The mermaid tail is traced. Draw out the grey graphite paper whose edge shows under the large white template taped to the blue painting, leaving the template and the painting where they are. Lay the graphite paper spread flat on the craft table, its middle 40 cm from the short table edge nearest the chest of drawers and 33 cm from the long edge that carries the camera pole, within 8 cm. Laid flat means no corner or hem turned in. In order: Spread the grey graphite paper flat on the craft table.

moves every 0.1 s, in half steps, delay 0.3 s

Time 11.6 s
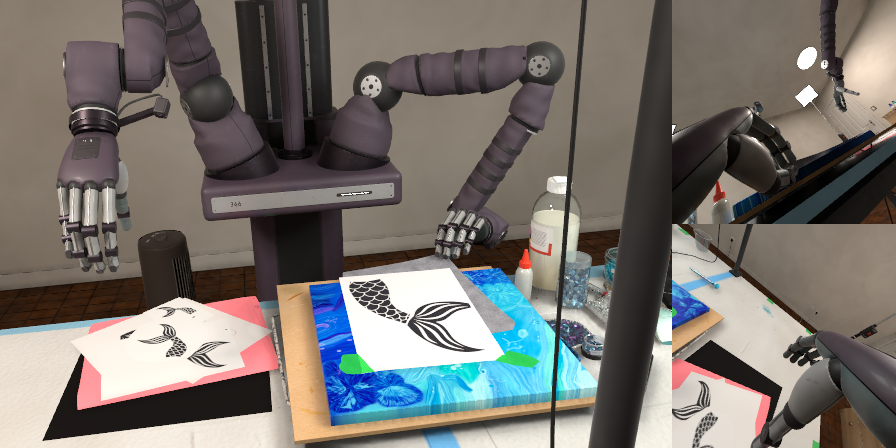C522 R421580444500600500514500401114t515476637i521609641m504609641r487610636l472611618e416477548 L548624516451531419515595527000t515467640i521453641m504453641r487452636l473452621e606544573

Lt500496499i499503499m500502499
Lt501491497i499506497m500502498
hold
Lt501492498m500503499
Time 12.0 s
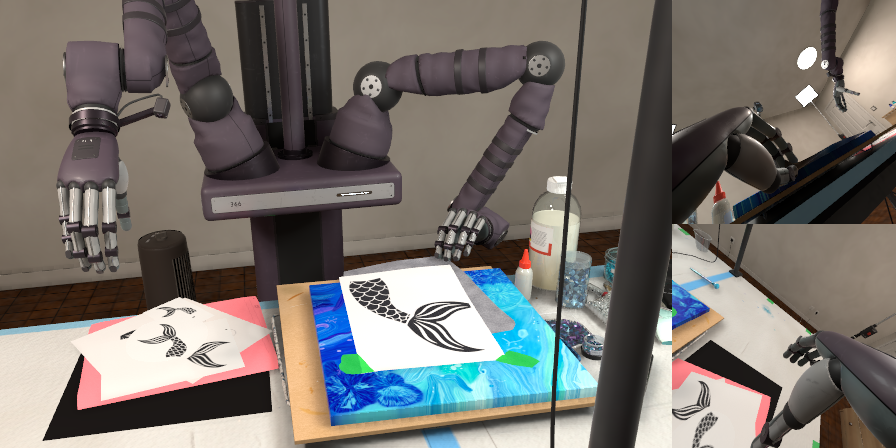C522 R421580444500600500514500401114t515476637i521609641m504609641r487610636l472611618e416477548 L548624515451531419515595527000t515467641i522454642m504456642r487457636l473455621e606543573

L498498502
L498498504
hold
hold
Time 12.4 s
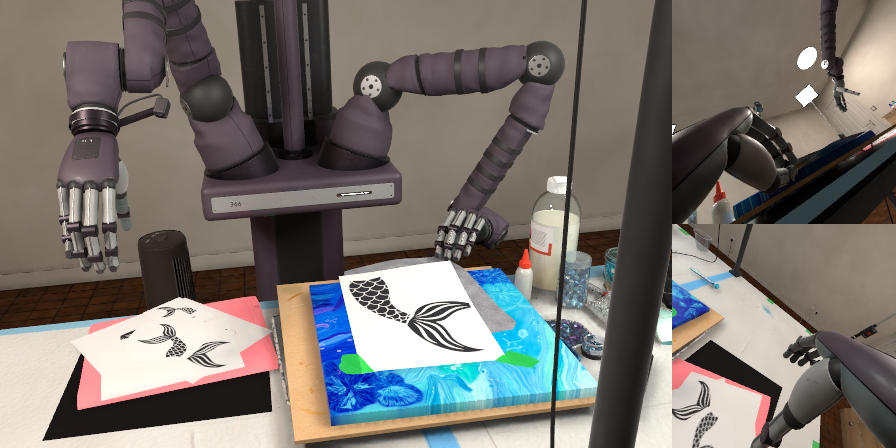C522 R421580444500600500514500401114t515476637i521609641m504609641r487610636l472611618e416477548 L548624515451531419515595527000t514467640i522454642m504457641r487458636l473455621e606543573

L498498502
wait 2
L502494522500504498500
L509490546500508498500
L517486574502512498500
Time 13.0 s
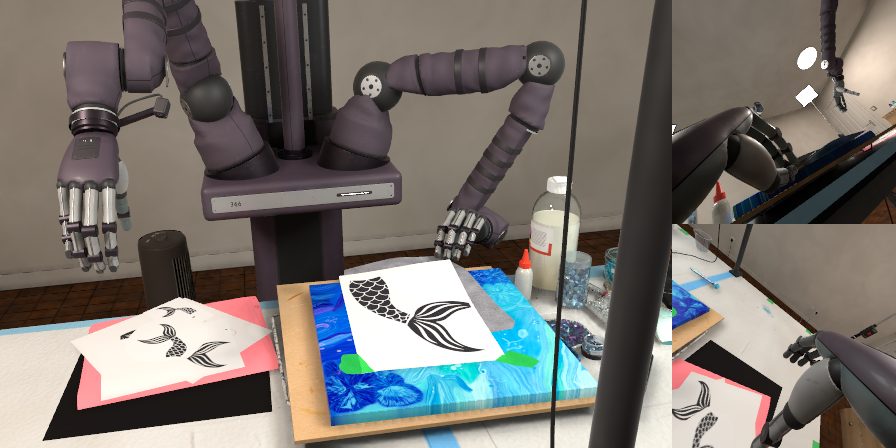C522 R421580444500600500514500401114t515476637i521609641m504609641r487610636l472611618e416477548 L548623516451531419515595527000t514467640i522454642m504457641r487458636l473455621e606543573

L521482592502514498500
L523474600506516496500
L523464602508518492500
L525444602512520490500
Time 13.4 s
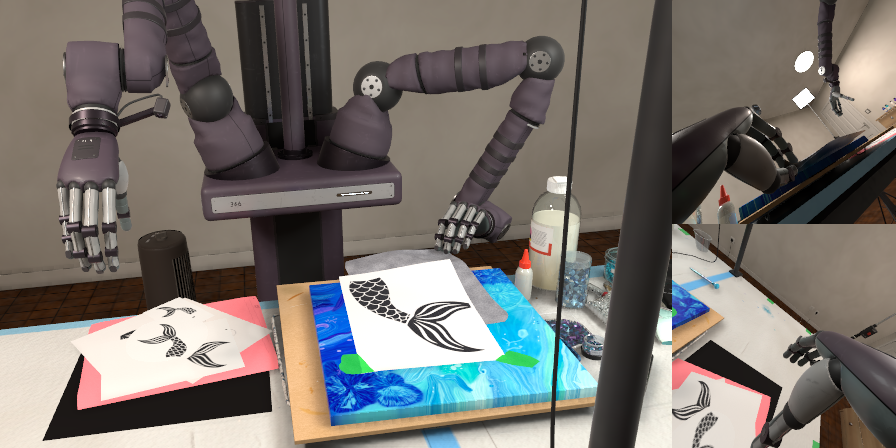C522 R421580444500600500514500401114t515476637i521609641m504609641r487610636l472611618e416477548 L550622525447532421518595527000t514467640i522454642m504457641r487458636l473455621e607540578

L525426598516522488500
L525406588518522486500
L521392576518520484500i499505498
L517380554516520486500
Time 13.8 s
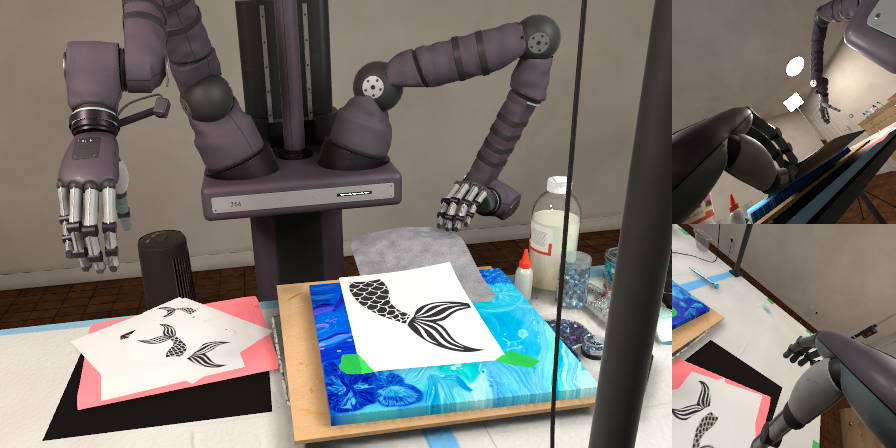C522 R421580444500600500514500401114t515476637i521609641m504609641r487610636l472611618e416477548 L554615542441540429526592530000t514467640i522454642m504457641r487458636l473455621e605526586

L510372534512518488500
L504366516510516490500
L500364506508516492500
L498362500506514492500
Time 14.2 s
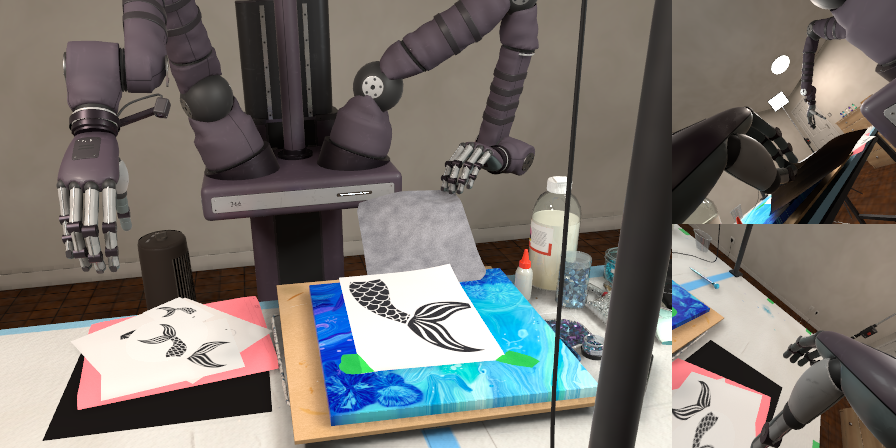C522 R421580444500600500514500401114t515476637i521609641m504609641r487610636l472611618e416477548 L557597553438551440537586535000t514467640i522454642m504457641r487458636l473455621e592500593

L498364498506514492500
L498368498506514494500
L498376498506512494500
L498400498504510496500
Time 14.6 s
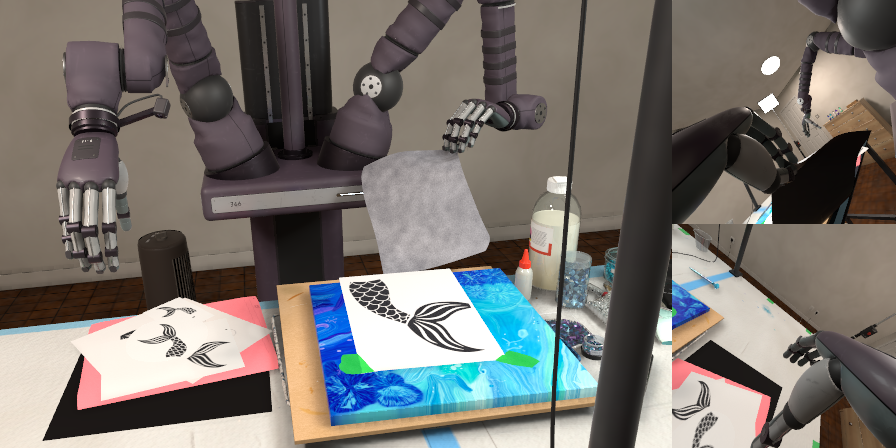C522 R421580444500600500514500401114t515476637i521609641m504609641r487610636l472611618e416477548 L558575554437558448545582536000t514466640i522454642m504457641r487458636l473455621e571481601

L498426498502508496500
L498458500
hold
hold
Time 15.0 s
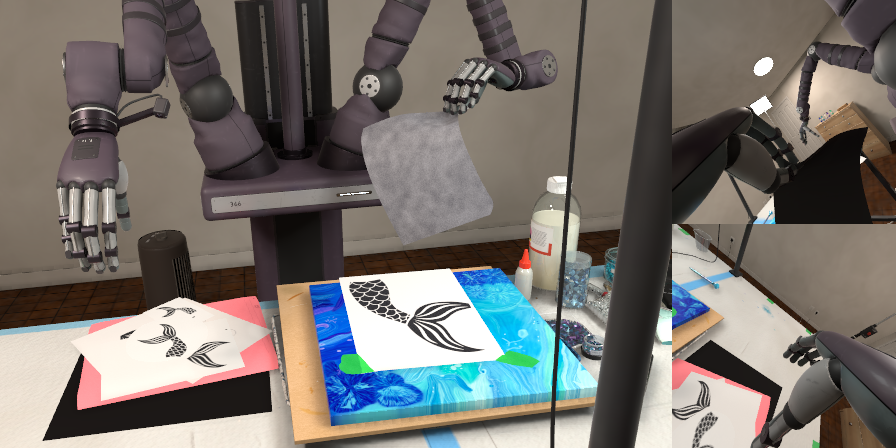C522 R421580444500600500514500401114t515476637i521609641m504609641r487610636l472611618e416477548 L557557554436562454550579535000t514466640i522455642m504457641r487458636l473455621e556474609

hold
L500498502
hold
hold
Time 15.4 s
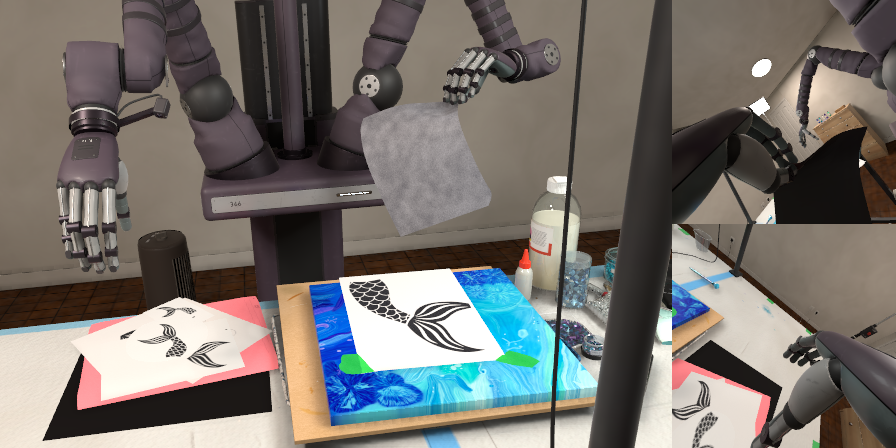C522 R421580444500600500514500401114t515476637i521609641m504609641r487610636l472611618e416477548 L557555554436562455551579535000t514466640i522455642m504457641r487458636l473455621e554473610

hold
hold
hold
hold
hold
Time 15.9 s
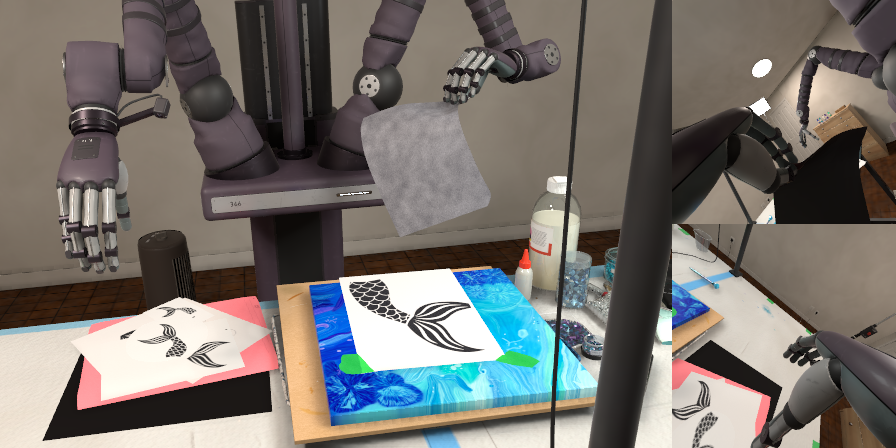C522 R421580444500600500514500401114t515476637i521609641m504609641r487610636l472611618e416477548 L557555554435562455551579535000t514466640i522455642m504457641r487458636l473455621e554473610

hold
hold
L494498482500500502500
L488498460498500502500
L479498428498500504500
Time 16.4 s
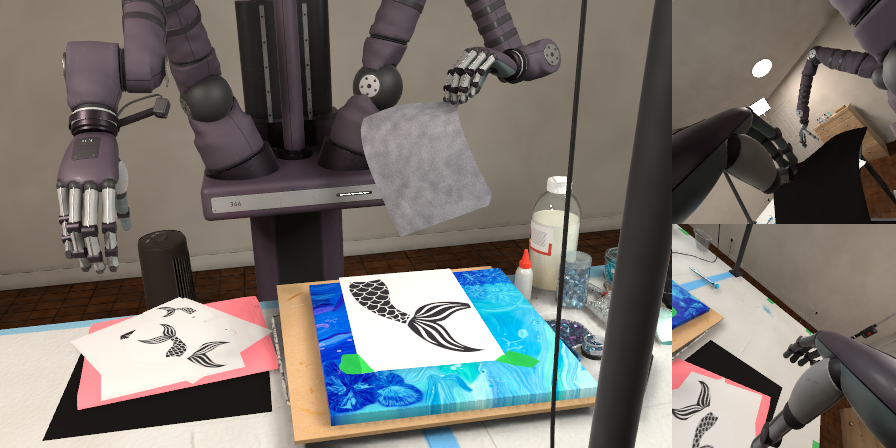C522 R421580444500600500514500401114t515476637i521609641m504609641r487610636l472611618e416477548 L557555554435562455551579535000t514466640i522455642m504457641r487458636l473455621e554473610

L473498406
L467498386496498504500
L462496374496498504500
L460496368494498506500
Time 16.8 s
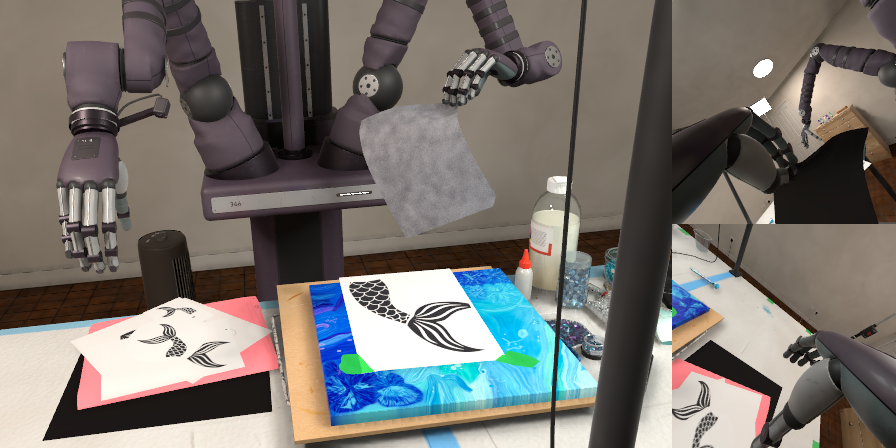C522 R421580444500600500514500401114t515476637i521609641m504609641r487610636l472611618e416477548 L555555544434560455550580534000t514466640i522455642m504457641r487458636l473455621e556474608

L460496366
L460498364494498506500
L460496364
L460496362494496506500
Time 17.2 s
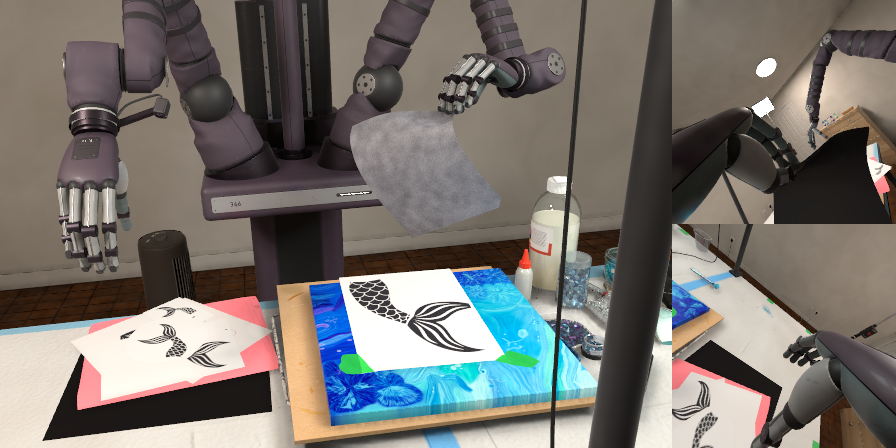C522 R421580444500600500514500401114t515476637i521609641m504609641r487610636l472611618e416477548 L549555523432557454547582533000t514466640i522455642m504457641r487458636l473455621e562476601

L460496362
L460496362494496506500
L460496364
L458498365494498506500
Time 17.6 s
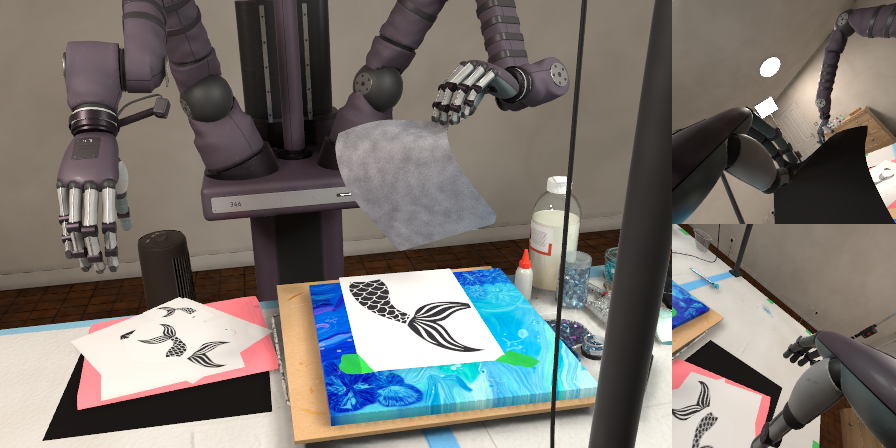C522 R421580444500600500514500401114t515476637i521609641m504609641r487610636l472611618e416477548 L542554500431554452544584531000t514466640i522455642m504457641r487458636l473455621e567480589

L456498365494496504500
L450500367494494506500
L444502369
L438504373496492504500
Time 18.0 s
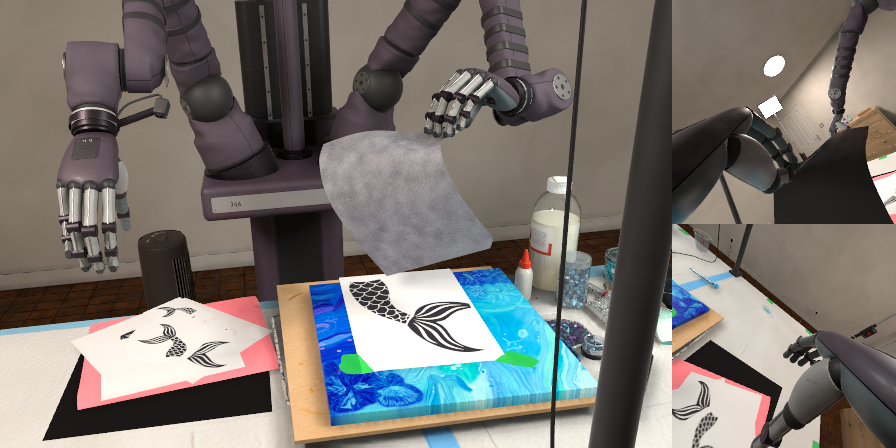C522 R421580444500600500514500401114t515476637i521609641m504609641r487610636l472611618e416477548 L536554477429551451542586530000t514466640i522455642m504457641r487458636l473455621e571486575

L432506375496490504500
L428508379496488504500
L423510383496488502500e483548420
L417514387496486502500
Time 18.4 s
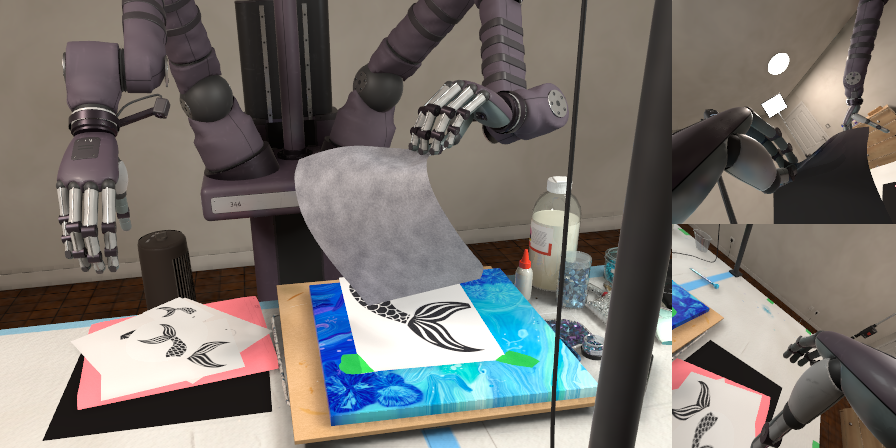C522 R421580444500600500514500401114t515476637i521609641m504609641r487610636l472611618e416477549 L526555455430548448538588529000t514466640i522455642m504457641r487458636l473455621e571493561

L411516391496484502500
L405518397496482502500
L399518401496482502500
L397520405496480502500
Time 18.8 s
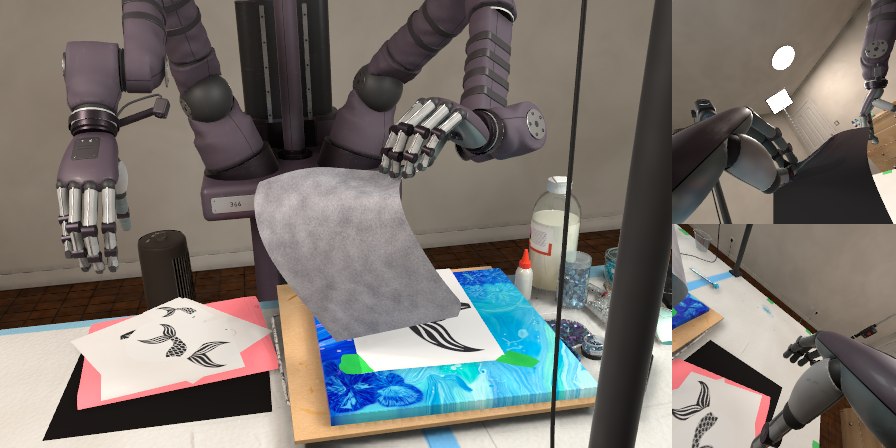C522 R421580444500600500514500401114t515476637i521609641m504609641r487610636l472611618e416477549 L513557436432546443535589530000t514466640i522455642m504457641r487458636l473455621e567501548

L395522407496480502500
L393524407496480500500
L393524409498480500500
L393524409498480500500
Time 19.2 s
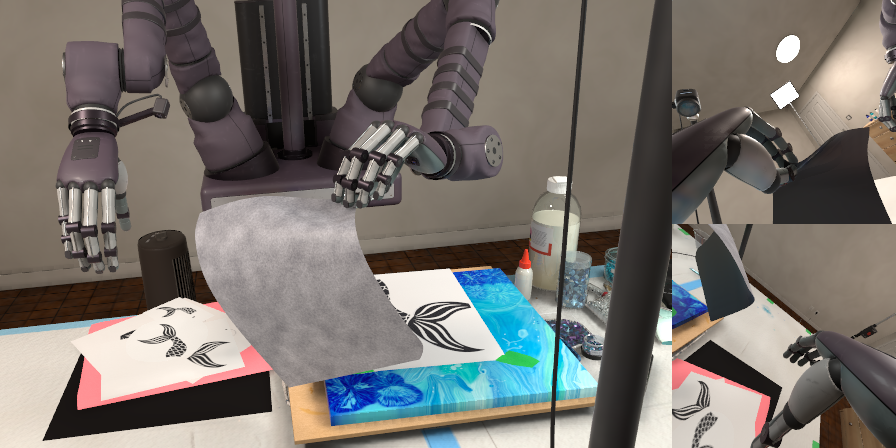C522 R421580444500600500514500401114t515476637i521609641m504609641r487610636l472611618e416477549 L497560419437544436530590532000t514466640i522455642m504457641r487458636l473455621e559508536

L393524409498480502500
L393524409496480500500
L393524409496478500500
L393522411496478500500
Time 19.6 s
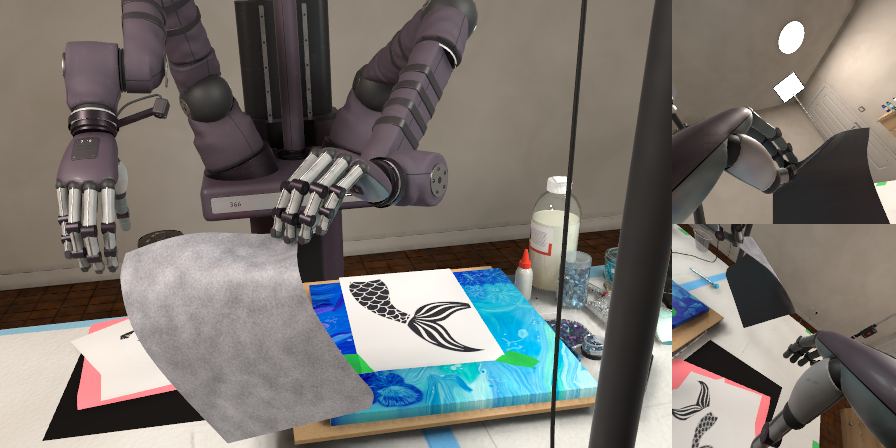C522 R421580444500600500514500401114t515476637i521609641m504609641r487610636l472611618e416477549 L479565403444543429526590534000t514466640i522455642m504457641r487458636l473455621e546518525

L395522411496480502500
L405520419498482502500
L419518431498484502500
L439512449498486500500
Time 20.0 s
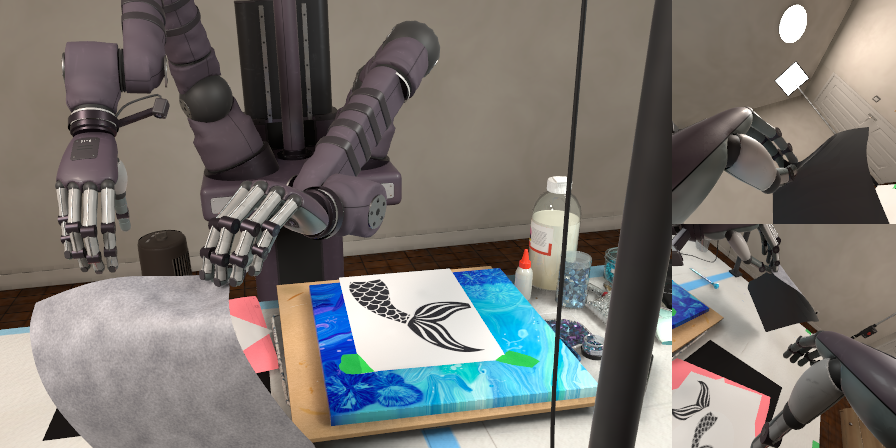C522 R420580444500600500514500401114t515476637i521609641m504609641r487610636l472611618e416477549 L462569388452542423522591535000t514466640i522455642m504457641r487458636l473455621e527531517

L458506467
L478502482
L492498494498496500500
hold
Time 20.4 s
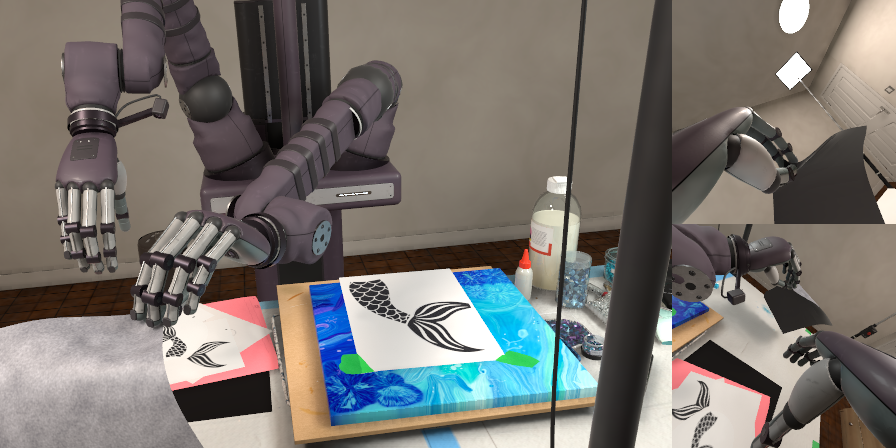C522 R420580444500600500514500401114t515476637i521609641m504609641r487610636l472611618e416477549 L450572377457541420519591537000t514466640i522455642m504457641r487458636l473455621e508548515

hold
hold
hold
hold
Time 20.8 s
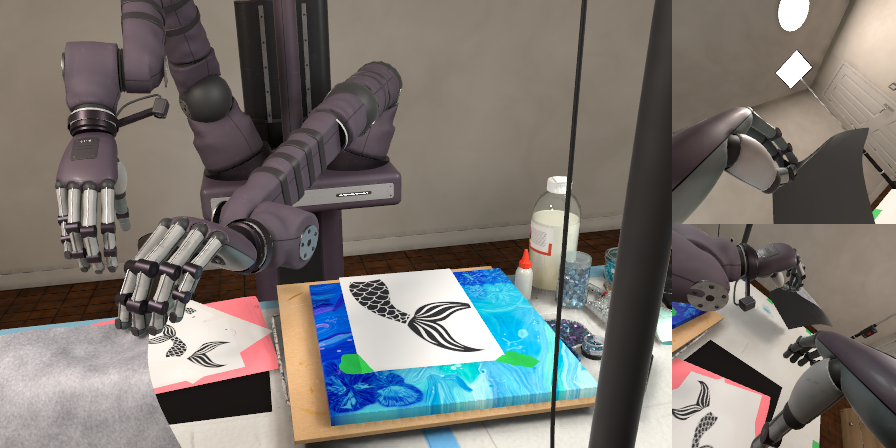C522 R420580444500600500514500401114t515476637i521609641m504609641r487610636l472611618e416477549 L449572376458541419518591536000t514466640i522455642m504457641r487458636l473455621e505551515

L504496504
L506496506
hold
hold
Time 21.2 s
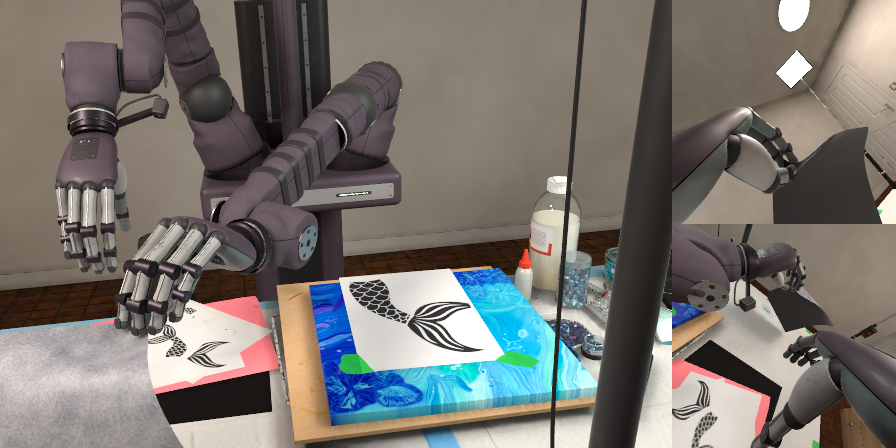C522 R420580444500600500514500401114t515476637i521609641m504609641r487610636l472611618e416477549 L449572376458541419518591536000t514466640i522455642m504457641r487458636l473455621e505551515

hold
hold
hold
L506516512
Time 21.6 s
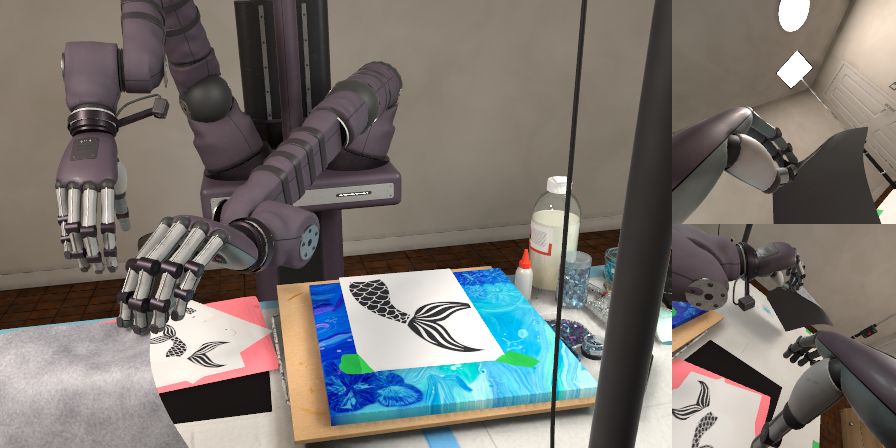C522 R420580444500600500514500401114t515476637i521609641m504609641r487610636l472611618e416477549 L449572376458541419518591536000t514466640i522455642m504457641r487458636l473455621e506550515

L512536526
L523552548502504498500
L535556570504506498500
L543558585508508496500
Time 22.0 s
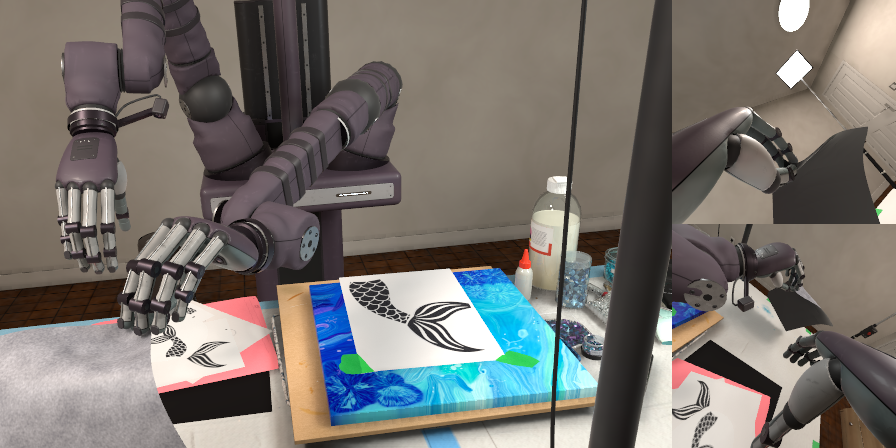C522 R420580444500600500514500401114t515476637i521609641m504609641r487610636l472611618e416477549 L450574378458541419518591536000t514466640i522455642m504457641r487458636l473455621e507549515

L545562591510510496500
L545570593510512494500
L543578591510512494500
L541584585510512494500
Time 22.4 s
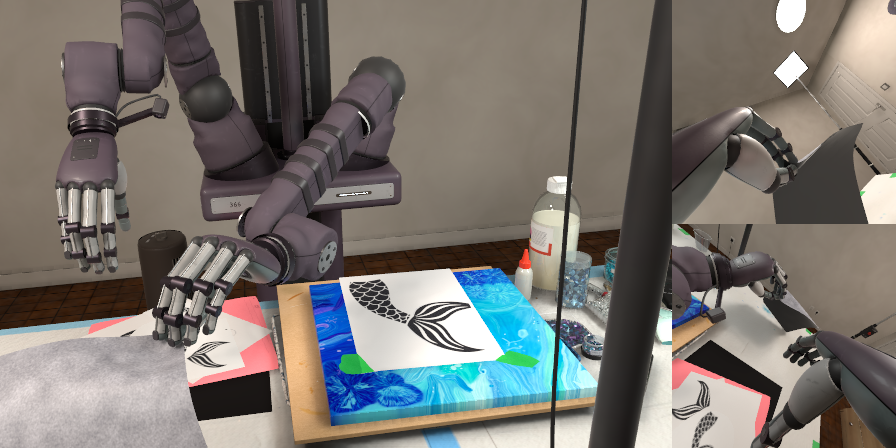C522 R420580444500600500514500401114t515476637i521609641m504609641r487610636l472611618e416477549 L456584390456544421521590538000t514466640i522455642m504457641r487458636l473455621e520538515

L537588578512512494500
L531590566512512494500
L527588554512510494500
L521588546512510492500
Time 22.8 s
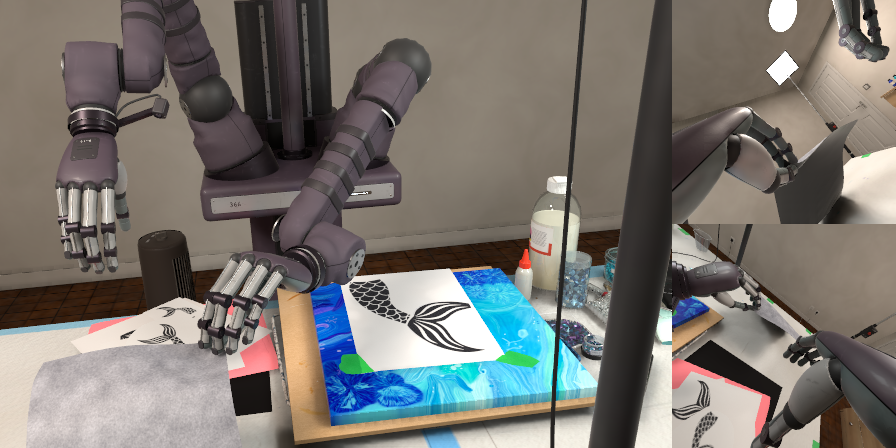C522 R421580444500600500514500401114t515476637i521609641m504609641r487610636l472611618e416477549 L462598404453550427527587542000t514466640i522455642m504457641r487458636l473455621e530534516

L516586538512508492500
L514576530510508494500
L512562524508506496500
L506536516
